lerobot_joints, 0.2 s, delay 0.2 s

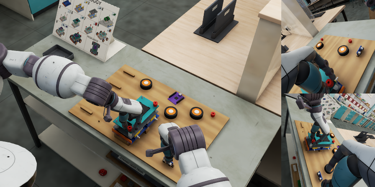R joints 149 72 -83 122 103 -72 9, 632 -249 990, -1 0 -100, 72 69 0, 13, tips 21 34 153, 23 81 155, 8 54 93. L joints 146 37 -93 117 75 -69 57, 704 -31 889, -3 1 -100, -88 48 4, 0, tips 6 -43 154, 38 -65 155, 9 -56 87. Torso joints 197. Base. Camera 111 -545 1905, 54 42 -72, 61 -79 0
{"right_j1.pos": 149.4, "right_j2.pos": 72.3, "right_j3.pos": -82.5, "right_j4.pos": 122.0, "right_j5.pos": 103.4, "right_j6.pos": -71.8, "right_j7.pos": 9.4, "right_grip.pos": 11, "right_thumb_x.pos": 21.4, "right_thumb_y.pos": 34.3, "right_thumb_z.pos": 152.9, "right_index_x.pos": 23.2, "right_index_y.pos": 81.4, "right_index_z.pos": 155.2, "right_middle_x.pos": 8.1, "right_middle_y.pos": 53.9, "right_middle_z.pos": 92.5, "left_j1.pos": 146.0, "left_j2.pos": 36.9, "left_j3.pos": -93.1, "left_j4.pos": 117.4, "left_j5.pos": 75.3, "left_j6.pos": -68.6, "left_j7.pos": 56.9, "left_grip.pos": 0, "left_thumb_x.pos": 5.8, "left_thumb_y.pos": -43.1, "left_thumb_z.pos": 153.7, "left_index_x.pos": 37.8, "left_index_y.pos": -65.1, "left_index_z.pos": 154.9, "left_middle_x.pos": 8.8, "left_middle_y.pos": -55.6, "left_middle_z.pos": 86.9, "t1.pos": 196.7, "forward.pos": 0.0, "left.pos": 0.0, "turn_left.pos": 0.0}

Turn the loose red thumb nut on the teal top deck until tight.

{"right_j1.pos": 149.4, "right_j2.pos": 72.3, "right_j3.pos": -82.5, "right_j4.pos": 122.0, "right_j5.pos": 103.4, "right_j6.pos": -71.9, "right_j7.pos": 9.4, "right_grip.pos": 11, "right_thumb_x.pos": 21.5, "right_thumb_y.pos": 34.3, "right_thumb_z.pos": 152.9, "right_index_x.pos": 23.1, "right_index_y.pos": 81.2, "right_index_z.pos": 155.2, "right_middle_x.pos": 8.1, "right_middle_y.pos": 54.0, "right_middle_z.pos": 92.7, "left_j1.pos": 146.0, "left_j2.pos": 36.9, "left_j3.pos": -93.1, "left_j4.pos": 117.4, "left_j5.pos": 75.3, "left_j6.pos": -68.6, "left_j7.pos": 56.9, "left_grip.pos": 10, "left_thumb_x.pos": 21.8, "left_thumb_y.pos": -32.7, "left_thumb_z.pos": 154.0, "left_index_x.pos": 23.6, "left_index_y.pos": -75.9, "left_index_z.pos": 155.3, "left_middle_x.pos": 8.8, "left_middle_y.pos": -55.6, "left_middle_z.pos": 86.7, "t1.pos": 196.6, "forward.pos": 0.0, "left.pos": -0.1, "turn_left.pos": 0.0}
